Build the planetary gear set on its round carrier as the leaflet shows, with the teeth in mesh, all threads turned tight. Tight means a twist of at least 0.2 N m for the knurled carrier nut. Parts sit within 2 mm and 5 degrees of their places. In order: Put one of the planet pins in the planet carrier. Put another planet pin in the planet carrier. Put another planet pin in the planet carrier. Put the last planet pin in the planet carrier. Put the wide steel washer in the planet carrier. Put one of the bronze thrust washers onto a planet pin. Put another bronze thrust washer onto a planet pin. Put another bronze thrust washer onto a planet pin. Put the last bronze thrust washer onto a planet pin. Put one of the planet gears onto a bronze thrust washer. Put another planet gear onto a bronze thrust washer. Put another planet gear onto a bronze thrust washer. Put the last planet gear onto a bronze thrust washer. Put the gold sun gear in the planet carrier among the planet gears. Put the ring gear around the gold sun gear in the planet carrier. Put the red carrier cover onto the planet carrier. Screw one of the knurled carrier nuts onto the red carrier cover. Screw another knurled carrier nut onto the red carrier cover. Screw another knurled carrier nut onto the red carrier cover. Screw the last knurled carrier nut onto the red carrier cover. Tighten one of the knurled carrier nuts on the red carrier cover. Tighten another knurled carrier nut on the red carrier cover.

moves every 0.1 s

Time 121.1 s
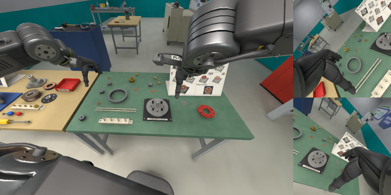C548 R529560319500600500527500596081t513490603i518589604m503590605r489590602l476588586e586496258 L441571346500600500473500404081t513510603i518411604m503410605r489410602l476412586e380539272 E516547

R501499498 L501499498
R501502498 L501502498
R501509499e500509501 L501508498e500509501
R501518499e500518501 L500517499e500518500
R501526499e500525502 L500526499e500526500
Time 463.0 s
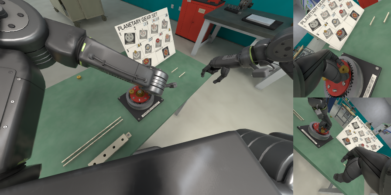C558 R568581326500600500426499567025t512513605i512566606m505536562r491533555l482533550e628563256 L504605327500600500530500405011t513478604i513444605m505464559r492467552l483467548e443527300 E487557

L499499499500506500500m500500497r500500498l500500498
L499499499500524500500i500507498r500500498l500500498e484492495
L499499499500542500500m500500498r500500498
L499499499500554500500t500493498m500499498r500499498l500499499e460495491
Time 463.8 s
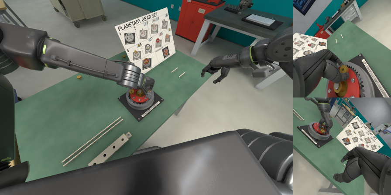C558 R568580326500600500426499567025t512513605i512566606m505536562r491533555l482533550e628563256 L504606326499600499434499425011t513477604i512444605m506463554r492465548l482466544e424527295 E487557

L499499499500549499500t500487496i503515495l500499499e490497495
L500498500500545499500i503516495r499499499l500499499
L500499500500543498500
L500499500500544498500
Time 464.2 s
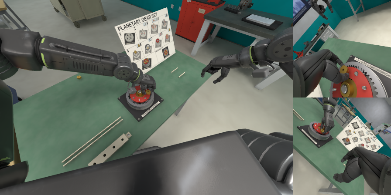C558 R568581327499600500426499567025t512513605i512566606m505536562r491533555l482533550e628563256 L504606327499600500404499471012t513478604i513445605m506462553r491464547l482465543e419531295 E487557

L499499499500549499500t500485496i502514496e493556510
L499499499500554499500
L500499498500558499500
L500499498499558499500e533532515
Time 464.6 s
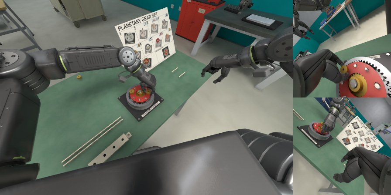C558 R568580326500600500426499567025t512513605i512566606m505536562r491533555l482533550e628563256 L504605327499600500406499534011t514477604i513445605m506462553r491464547l482465543e419549298 E487557

L500499498499544499500
L500499498500523500500t499488497i501512496
L500499498500492500500t500495499i501505499
L500499499501466501500t500499500i500499500e478488492
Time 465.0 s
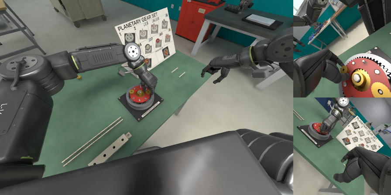C558 R568581326500600500426499567025t512513605i512566606m505536562r491533555l482533550e628563256 L504606326500600500414500552013t513479604i513445605m506462553r491464547l482465543e425554301 E487557

L499500499501449501500t500500499i500498500e472474488
L499500500501443500500t501501500i500497500
L500499499500446499500i500498500
L500498499500451499500e507438489
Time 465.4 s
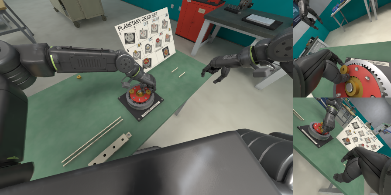C558 R568580326500600500426500567025t512513605i512566606m505536562r491533555l482533550e628563256 L504605327499600500401499488016t513481604i513442605m506462553r491464547l482465543e417542297 E487557

L500498499500455499500
L498499498500459499500e531437489
L498499497500461499500e514476495
L499499497500462500500e498509503
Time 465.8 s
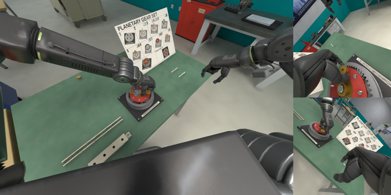C558 R568581327499600500426499567025t512513605i512566606m505536562r491533555l482533550e627563257 L503606326499600499418499442016t514481605i513442605m506462553r491464547l482465543e424522293 E487557

L499499500501455499500t499500500i500499500m500501504r500501504l500501501
L499498502501448499500m500500505r500501503l501502503
L500498501502443499500i499500500m500501505r500500503e526509512
L501498500501441500500t499497500i499502500m500501507r500501506l501502506
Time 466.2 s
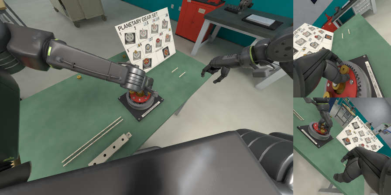C558 R568580326500600500426500567025t512513605i512566606m505536562r491533555l482533550e628563256 L504605327501600499467499406016t513481605i513441605m506463558r491465551l482467546e426528296 E488557

L500499499501440501500t500494500i500505500e552491509
L499499499501442501500i500505500e549499509
L498499498501459501500t501500500i500505500
L499500498500478501500t502495499i500503499
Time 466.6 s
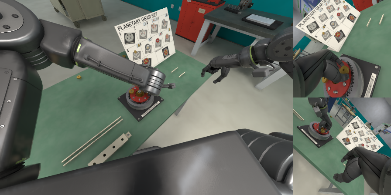C558 R568580327500600500426499567025t512513605i512566606m505536562r491533555l482533550e628563257 L503605327501600500527500404013t512479605i513444606m506464563r491466556l482468550e440528300 E487557

Lt502490497i501508497m500500498r500500498l500499499
Lt502485496i502513496m500500497l500500498
Lr500500497l501500498
L499499499500502500500m500500497l501500498
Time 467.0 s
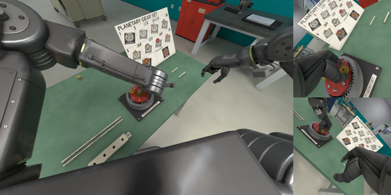C558 R568580326500600500426499567025t512513605i512566606m505536562r491533555l482533550e628563257 L504605327500600500530500405011t512478604i513445605m506464560r491466553l482468548e442528300 E487557

L500499499500518500500m500500497r500500498l501500498e492489495
L500500499500537500500r500500498l500500498
L499499499500552500500m500500497r500500498l500500498
L499499499500558500500
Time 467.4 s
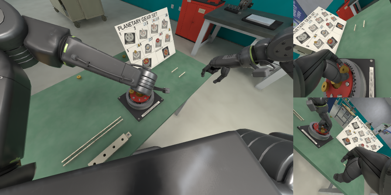C558 R568580327499600500426499567025t512513605i512566606m505536562r491533555l482533550e628563257 L504605327499600499486499401011t513478604i513445605m506463556r492466551l482467546e435526298 E487557

L499499499500559499500t501485496i502514496m500500497r500500498l500499498
L500500498500559499500r500500498
L500500498500554499500m500500498l500499498
L500500498500549499500m500499498r500499498
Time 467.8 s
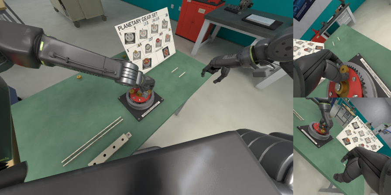C558 R568580326500600500426499567025t512513605i512566606m505536562r491533555l482533550e628563256 L504605326499600499426498433010t513477604i512444605m506463554r492466549l482466544e423526294 E487557

L500499499500544499500e491505499
L500499500500543499500
L500499500500544498500
L500499499499548499500
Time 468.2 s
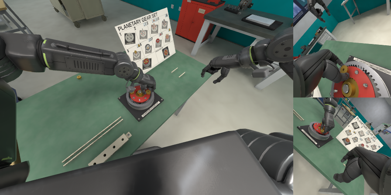C558 R568581327500600500426499567025t512513605i512566606m505536562r491533555l482533550e628563256 L504606327499600500402499479011t514478605i513445605m506462553r492465548l482466543e418533295 E487557

L500499498499553499500
L500499498499557499500e518548514
L500500498499560499500t498484495i502514495r500499499l500499499
L500499497499550499500
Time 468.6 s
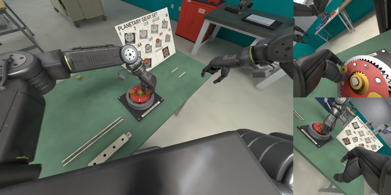C558 R568581326500600500426499567025t512513605i512566606m505536562r491533555l482533550e628563256 L504606327499600500411499545011t514478605i513445605m506462553r492465547l482466543e421551299 E487557

L500499497499530499500
L499499498
hold
hold
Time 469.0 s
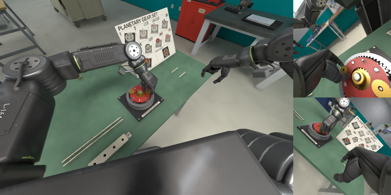C558 R568580326500600500426500567025t512513605i512566606m505536562r491533555l482533550e628563256 L504605326500600500420501560011t513478605i513445605m506462553r492465547l482465542e426554301 E487557

L500499499500500500500
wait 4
Lt499490498i501508498
Lt500498500i500501500
Lt500501500i500499500
Lt500501500i500498500
Lt499502500i500498500
Li500498500
